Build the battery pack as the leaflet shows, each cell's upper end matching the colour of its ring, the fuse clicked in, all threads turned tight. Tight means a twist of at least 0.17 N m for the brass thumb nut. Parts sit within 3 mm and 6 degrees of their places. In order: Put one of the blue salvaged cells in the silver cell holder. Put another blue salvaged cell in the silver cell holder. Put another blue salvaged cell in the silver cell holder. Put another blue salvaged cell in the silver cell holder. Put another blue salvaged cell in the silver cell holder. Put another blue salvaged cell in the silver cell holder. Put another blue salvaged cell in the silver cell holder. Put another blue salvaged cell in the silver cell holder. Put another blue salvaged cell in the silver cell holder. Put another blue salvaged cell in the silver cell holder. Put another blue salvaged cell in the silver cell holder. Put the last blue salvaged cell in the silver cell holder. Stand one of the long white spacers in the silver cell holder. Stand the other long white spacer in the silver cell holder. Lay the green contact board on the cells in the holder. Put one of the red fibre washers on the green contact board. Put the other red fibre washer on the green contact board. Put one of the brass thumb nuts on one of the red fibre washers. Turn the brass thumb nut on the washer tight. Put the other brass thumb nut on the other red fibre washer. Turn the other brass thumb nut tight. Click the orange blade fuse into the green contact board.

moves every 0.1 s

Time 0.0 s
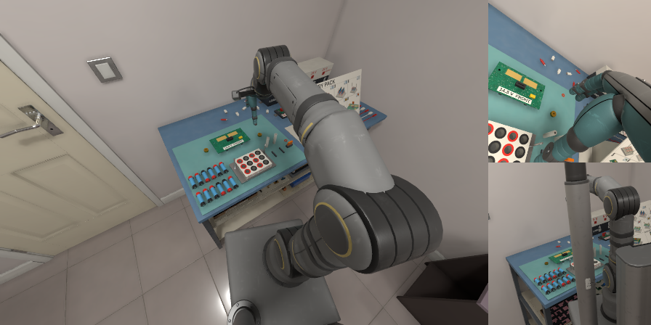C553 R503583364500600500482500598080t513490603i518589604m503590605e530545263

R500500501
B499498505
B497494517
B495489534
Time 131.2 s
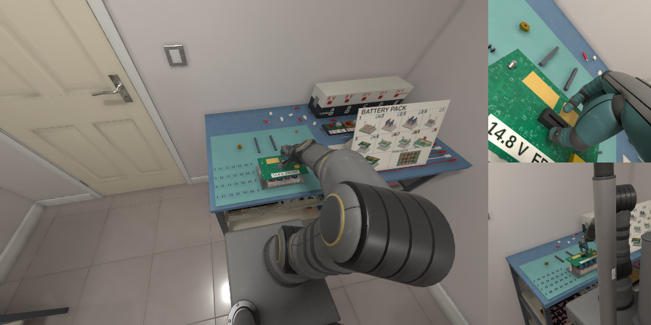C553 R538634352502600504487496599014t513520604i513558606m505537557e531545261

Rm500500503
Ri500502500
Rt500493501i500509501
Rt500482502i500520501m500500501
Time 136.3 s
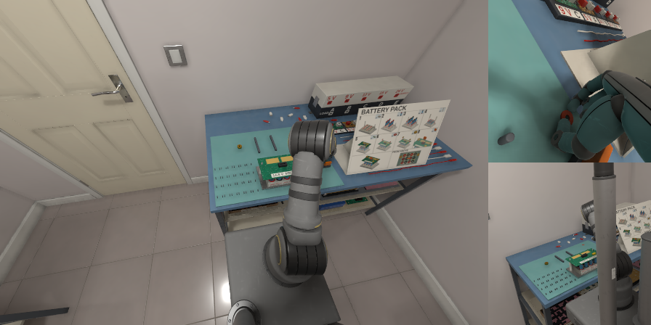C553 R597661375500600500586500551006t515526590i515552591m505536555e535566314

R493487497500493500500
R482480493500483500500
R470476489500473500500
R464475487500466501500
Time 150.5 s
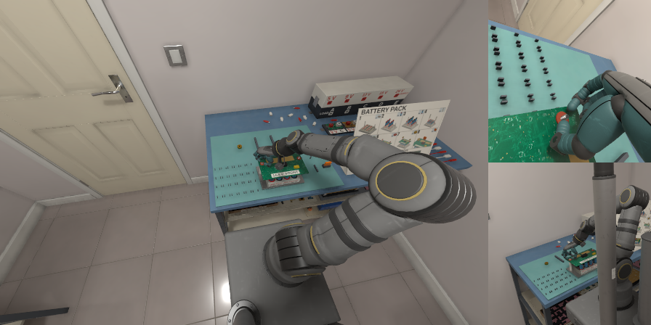C553 R516639354496600499423497564009t515523590i515554592m505536556e558552276

R500480501m500500505
R500486501m500501504
hold
R500499500m500500502
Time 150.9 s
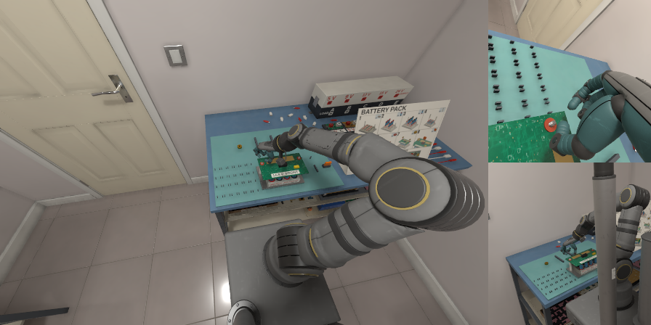C553 R516633354495600499423497564010t515523590i515556592m505537561e556550273

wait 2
Rt500499502i499502502
Rt500494507i499508508m499501509
Rt500483513i500520513m498512529
Rt500474512i502526511m498532540
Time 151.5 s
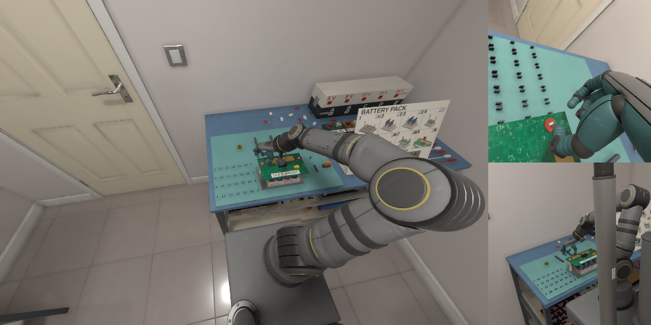C553 R516633354495600499423497564016t515519595i514561597m505536568e556550273

Rt499474506i504522504m499549532
Ri503512499m500538514
Rt498491499i502505499m500524502
Rm500511499
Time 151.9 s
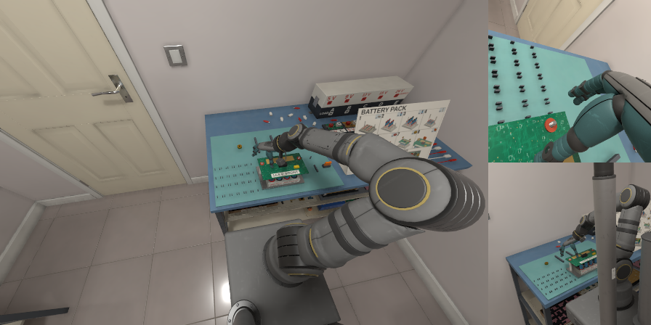C553 R516633354495600499423497564080t513491604i517586605m503583606e556550273

hold
hold
R500495501t500506501i500493501m500493500
R500491501t500511501i500487501m500488500
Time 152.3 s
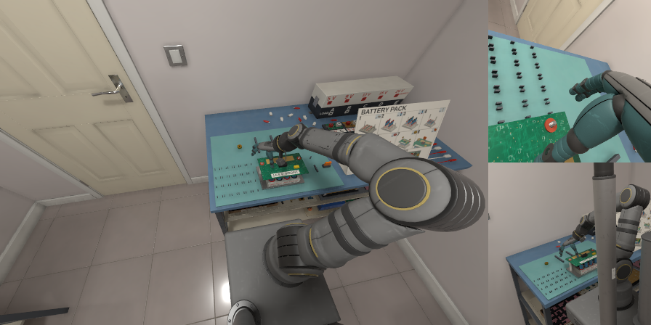C553 R516633354495600499423497564080t513491604i518587605m503588605e556550273

R500492500t500515501i500486501m500488500
R500496500t500513500i500489500m500488500
Rt500512500i500489500m500488500
Rt500513500i500489500m500488500
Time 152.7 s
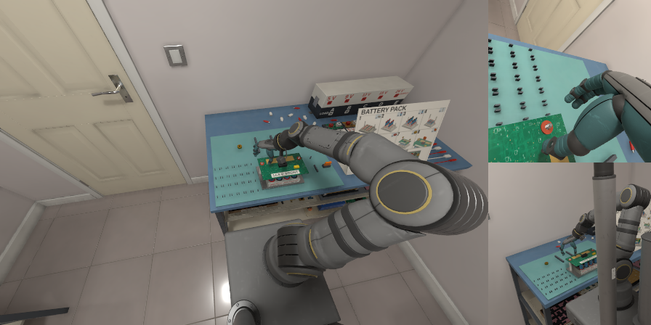C553 R516631354495600499423497564051t513507604i518570606m503572605e556550272

Rt500503500i500500499m500499500
Rt500507500i500498500m500499500
Rt500502500i500496500m500495500
Rt500504500i500495500m500495500
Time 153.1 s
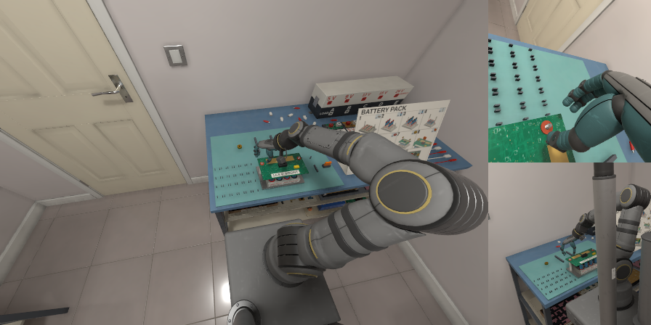C553 R516631354495600499423497564036t513515605i518564605m503565605e556550272

R500499502i500496500m500495500
R499498504500500501500t500504500i500498500m500499500
R498497507500500502500t500501500i500499500m500499500
R497497511500500504500e503503509
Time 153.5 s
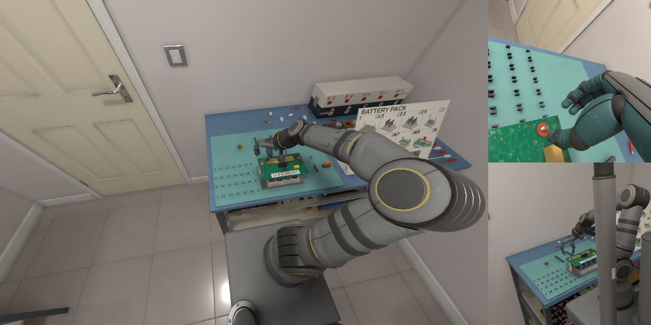C553 R515630356494600499423496564031t513518605i517561605m503562605e556550273

R495497515500499506500e504504513
R494497518500499507500e504505517
R493498521500500507500e505506520
R492501523499500507500e504507524
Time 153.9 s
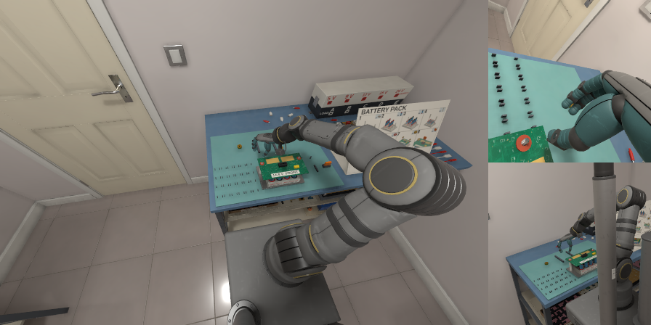C553 R512629362485599498424490564032t513517605i517561605m503562605e557552279

R491504525498500506500e501509528
R490508527498500506500e497510531
R489512528498499504500e493510533
R488516528498499503500e489511535
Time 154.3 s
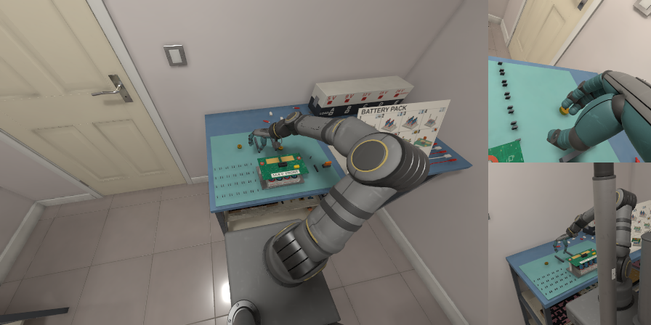C553 R509632371479598495424486564032t513517605i517561605m503562605e557556290

R487520527498498501500e484511535
R486522526498498499500e479512534
R485523525499498497500e475512532
R484523524500497495500e471511529
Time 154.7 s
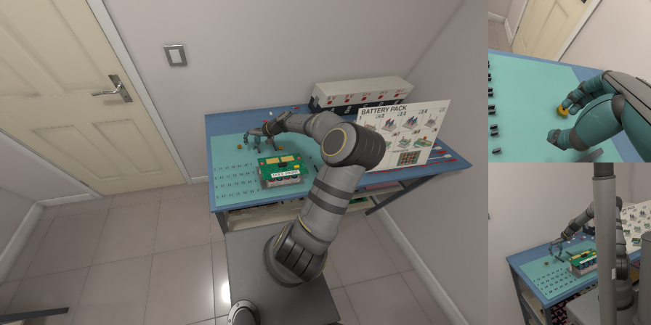C553 R503641382480598492422489562032t513517605i517561605m503562605e550560303

R484521522501496494500e468510525
R483518520502496493500e467510521
R483514519503495492500e467509516
R483510517504495492500e468508512
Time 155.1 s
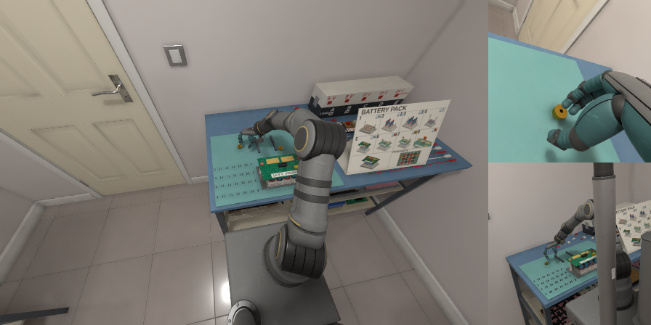C553 R497648389489599493417495556032t513517605i517561605m503562605e538564312

R483507514505495492500e470507509
R484503512505495493500e474505505
R487501510505496494500e478504503
R489500508504497496500e483503502
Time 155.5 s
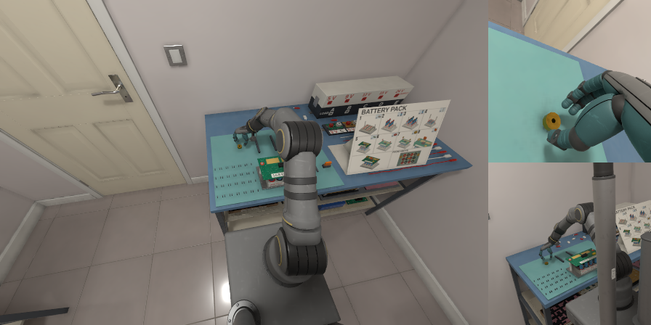C553 R492649394498600498414499551032t513517605i517561605m503562605e528567315

R493500505502498497500e489502501
R496499502501498499500e494501501
hold
hold
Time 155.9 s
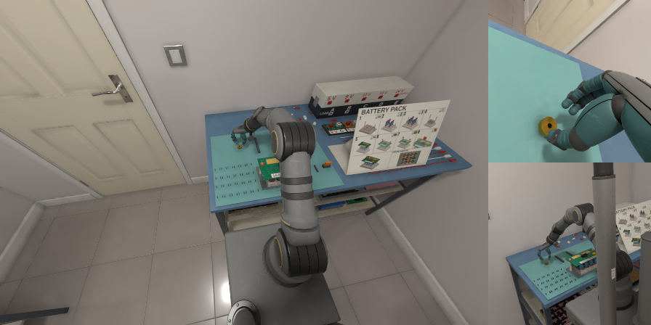C553 R490649395500600500413500549032t513517605i517561605m503562605e525567315

hold
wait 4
R502509500
R502517500
R502521500499501500500
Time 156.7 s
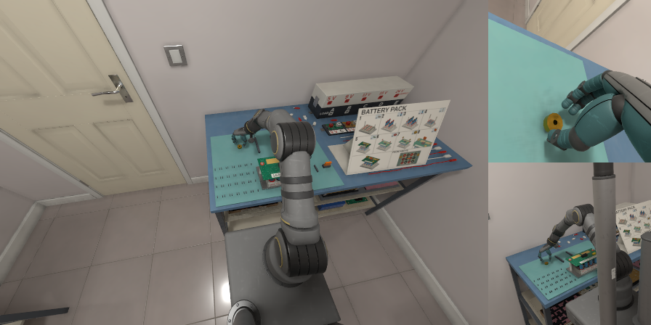C553 R491653395500600500413500549032t513517605i517561605m503562605e525569316

R501518500t500503500i500497500m500497500
R500512500500500500500t500505500i500495500m500495500
R500505500501500500500t500505500i500495500m500495500
Rt500505500i500495500m500495500
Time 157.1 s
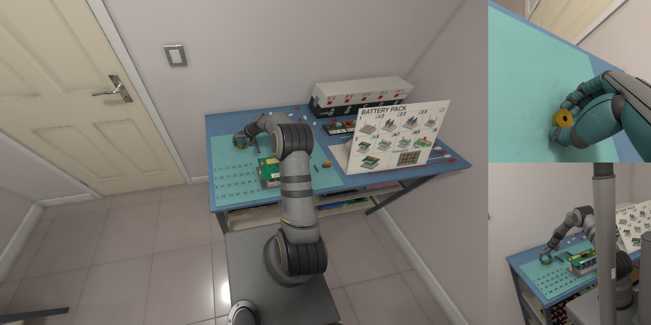C553 R491657395500600500413500550023t513521605i517557605m504557605e525571318

R501499500501500500500t500505500i500495500m500495500
Rt500502500m500495500
Rt500499500i500500499m500497500
Rt500506498i500496499m500499499
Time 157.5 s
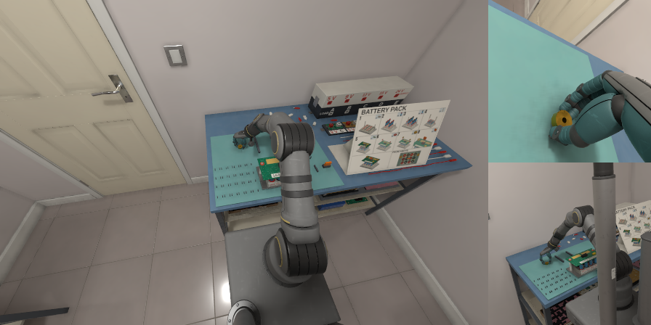C553 R491657395500600500413500550020t513521605i518555606m503554606e526570318

R500497500t501513497i500493498m500498499
R500493500
R504487498500496500500t501511497
R511481494500491500500i499493498m500496498
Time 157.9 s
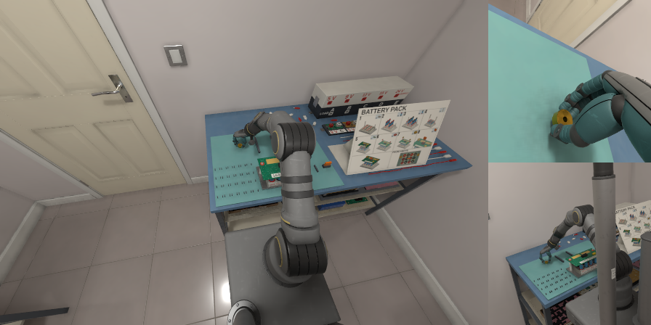C553 R491655395500600500413500549018t513524605i518554605m503554606e526570317

R524478487500482500500
R540479479500472500500
R553480474500464500500i500492498
R559481471499460500500t501512497i500491498
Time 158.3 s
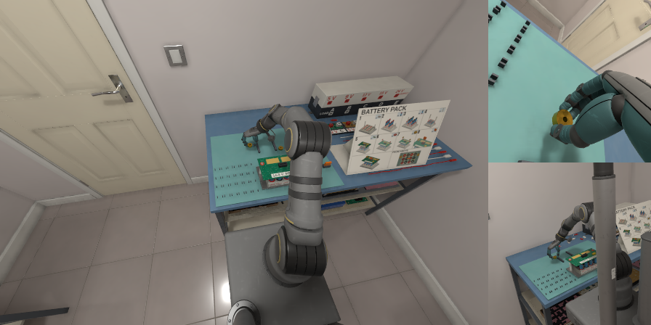C553 R507646387500600501401500512017t513524604i518554605m503554605e533567315

R560481470499458499500t501514496i500490497
R559481470499457499500m501496499
R559481470499457500500i499491497
R559481470499457500500
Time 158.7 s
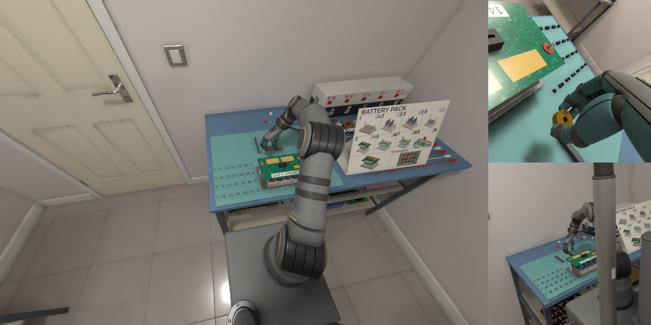C553 R528639375500600501409500459017t513524604i518553605m504554605e541568315

R559481469499458499500
R559481469499459499500
R553484473499465499500
R541490480499474500500
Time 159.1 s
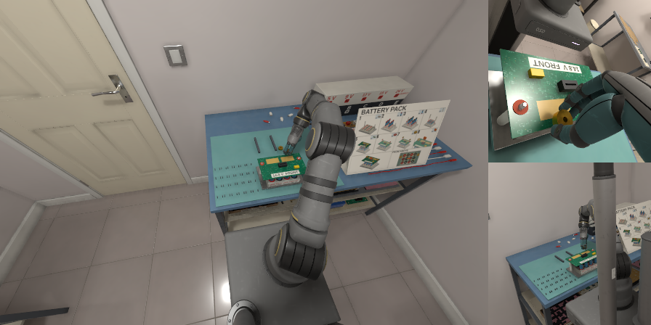C553 R549633365500600501439501421017t513524604i518553605m504554605e545568314

R525495487499484500500
R512498494
R504500498t501510497i499494498m500496498
hold
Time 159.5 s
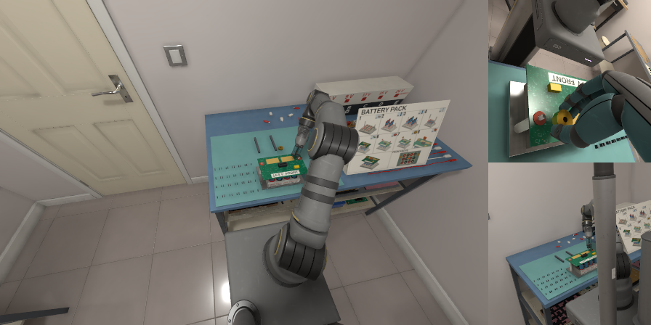C553 R554632362500600500447500415017t513524604i518554605m503554605e546567313

R500500500
Rt501510498m500497499
hold
hold
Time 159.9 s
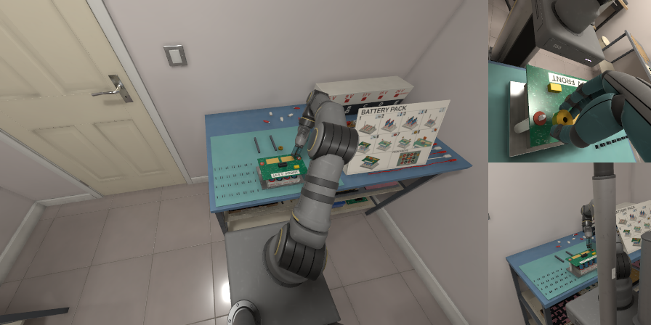C553 R554632362500600500447500415018t513523605i518554605m503554605e546567313

hold
R504501498500500499500
R507503497
R510503495499500499500
R510503495499500499500
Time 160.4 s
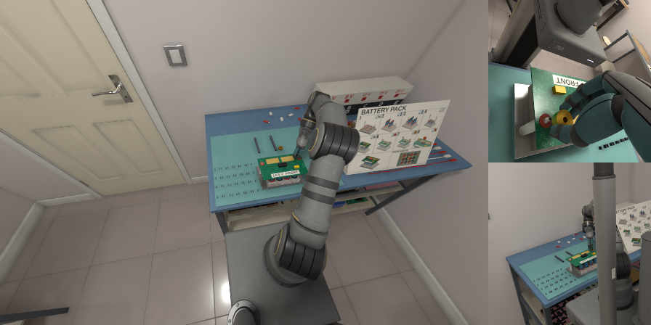C553 R555633362501600500447500415018t513524605i518554605m503554605e547567312

R507502497499500499500
R503501499
hold
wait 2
R500501500
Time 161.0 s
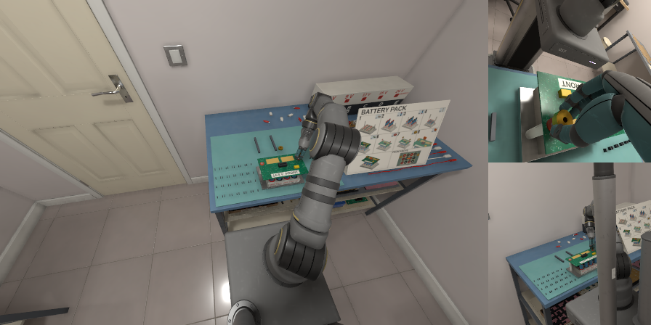C553 R557634360502600499447500415018t513524605i518554605m503554605e547567312

R499503500
R500505500
R500506500501504500500
R500504500501524500500e502497495
